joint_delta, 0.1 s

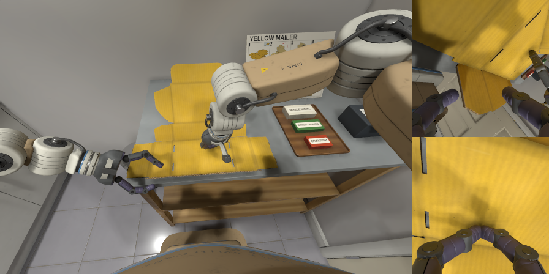R joints 101 2 -109 97 -68 -13 83, 425 -52 838, 33 7 -94, -20 98 0, 0, tips 0 -5 144, 0 4 145. L joints 93 59 -121 121 -17 16 -76, 313 132 865, 0 -82 -57, 71 -41 57, 52, tips 0 35 146, 0 -34 146. Torso joints 442. Base. Head -5 52. Camera 101 -3 1305, 62 -5 -79, -8 -100 0

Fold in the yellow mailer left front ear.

R493498495497503498498500t500524485i500463474 L502473506442505540504501t500500500i500500500 B500500500
